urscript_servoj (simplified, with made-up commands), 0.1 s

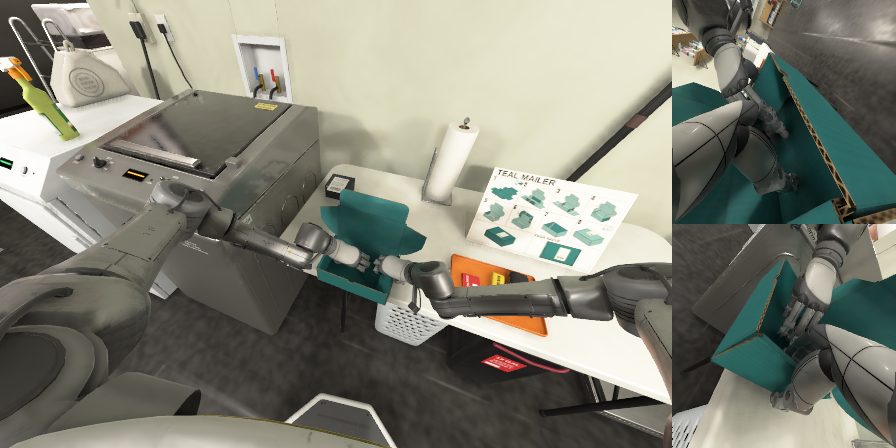R joints 58 47 -105 103 -10 -32 63, 575 -89 772, 36 -10 -93, 42 90 7, 43, tips 14 23 134, 25 82 135, 6 81 135, -11 80 131. L joints 63 42 -107 92 24 -1 10, 604 48 762, 40 -13 -91, 17 98 -7, 59, tips 13 -14 134, 25 -88 135, 7 -88 135, -11 -89 131. Torso joints 766. Base. Head 11 46. Camera 132 16 1466, 68 13 -72, 19 -98 0
right: servoj([1.0173, 0.8236, -1.8365, 1.7987, -0.1680, -0.5559, 1.1047])
right: rq_move(149)
right: set_thumb([0.014, 0.023, 0.134])
right: set_index([0.025, 0.082, 0.135])
right: set_middle([0.006, 0.081, 0.135])
right: set_ring([-0.011, 0.080, 0.131])
left: servoj([1.1081, 0.7365, -1.8698, 1.6025, 0.4137, -0.0250, 0.1788])
left: rq_move(111)
left: set_thumb([0.013, -0.014, 0.134])
left: set_index([0.025, -0.088, 0.135])
left: set_middle([0.007, -0.088, 0.135])
left: set_ring([-0.011, -0.089, 0.131])
set_torso([0.766])
set_base([0.000, 0.000, 0.0000])
set_head([0.1925, 0.8022])

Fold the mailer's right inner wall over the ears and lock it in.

right: servoj([1.0560, 0.8249, -1.8717, 1.7878, -0.0943, -0.5019, 1.0916])
right: rq_move(168)
right: set_thumb([0.014, 0.026, 0.133])
right: set_index([0.025, 0.080, 0.135])
right: set_middle([0.006, 0.077, 0.135])
left: servoj([1.1021, 0.7222, -1.8783, 1.5836, 0.4153, -0.0290, 0.1757])
left: rq_move(98)
left: set_thumb([0.013, -0.012, 0.134])
left: set_index([0.028, -0.095, 0.136])
left: set_middle([0.007, -0.088, 0.136])
set_torso([0.765])
